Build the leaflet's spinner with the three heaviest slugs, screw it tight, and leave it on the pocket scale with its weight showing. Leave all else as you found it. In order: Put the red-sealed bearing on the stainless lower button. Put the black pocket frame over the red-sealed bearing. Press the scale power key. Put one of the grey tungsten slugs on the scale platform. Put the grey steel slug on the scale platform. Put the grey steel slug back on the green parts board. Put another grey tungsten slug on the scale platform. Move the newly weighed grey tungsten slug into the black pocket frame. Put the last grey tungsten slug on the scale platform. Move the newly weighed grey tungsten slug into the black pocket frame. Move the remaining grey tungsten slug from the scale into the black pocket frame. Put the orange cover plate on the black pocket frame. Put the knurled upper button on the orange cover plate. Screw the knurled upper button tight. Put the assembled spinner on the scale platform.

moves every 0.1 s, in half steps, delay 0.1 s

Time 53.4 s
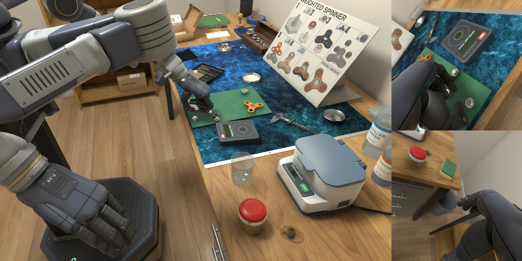C540 R455602310500600500597500474096t515488623i521606624m504606625r487607622l472604602e477543369 L498640439500600500402500518009t518470606i518436607m507456574r490460566l478461560e431614506

L538494527500484500500
L527496518500488498500
L514498510500494498500
hold
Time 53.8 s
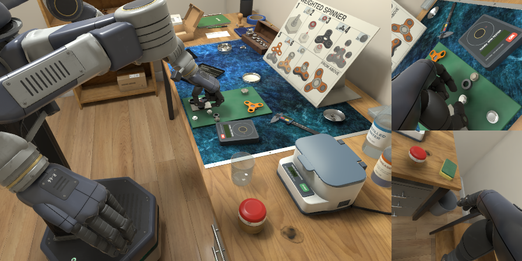C540 R455602310500600500597500474096t515488623i521606624m504606625r487607622l472604602e477543369 L506640444500600500400500508009t518470606i518436607m507456574r490460566l478461560e434612506

hold
hold
L498512500t500498500i500501500
L498522500t500496499i500503499m500500498r500500498l501500498
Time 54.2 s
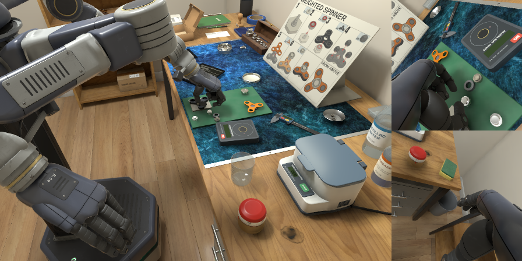C540 R455602310500600500597500474096t515488623i521606624m504606625r487607622l472604602e477543369 L506641444500600500400500507009t518470606i518436607m507456574r490460566l478461560e433612506

L498522500t500499500i500501500m499500501r500500501l501500500
L498518500t500497499i500502499m500500499r500500499l500500499
L498512500t500501500i500500501m500500501r500500501l500500501
L498508502t500498499i500503499m500500499r500500498l500500499
